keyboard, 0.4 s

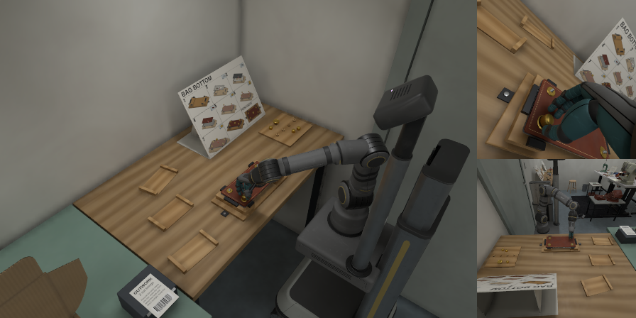R 30 942 911, -1 100 0, -57 0 82, 20, tips 11 23 105, 20 56 106, 5 55 105. Base. Camera 1006, 1 65 76, 100 -1 0

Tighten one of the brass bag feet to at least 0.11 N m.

> f1 s1 q36 thumb 1 0 0 index 0 1 -1 middle 1 1 1
